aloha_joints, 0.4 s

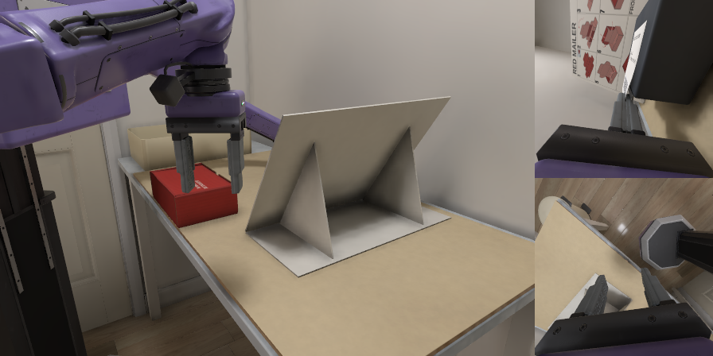R joints 65 47 114 124 31 131 113, 403 -138 955, 0 0 -100, -100 -3 0, 58. L joints 41 52 118 46 157 76 129, 619 379 849, 62 -78 -7, -4 5 -100, 0. Torso joints 754. Base. Camera 547 -584 1112, -14 94 -31, 99 14 -2
[0.712, 0.912, 2.067, 0.800, 2.740, 1.319, 2.250, 0.00, 1.138, 0.816, 1.994, 2.157, 0.544, 2.284, 1.970, 0.62, 0.754, 0.000, 0.000, 0.000]

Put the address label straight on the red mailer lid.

[0.710, 0.931, 2.070, 0.837, 2.749, 1.296, 2.267, 0.03, 1.137, 0.817, 1.995, 2.158, 0.544, 2.283, 1.969, 0.62, 0.754, 0.000, 0.000, 0.000]
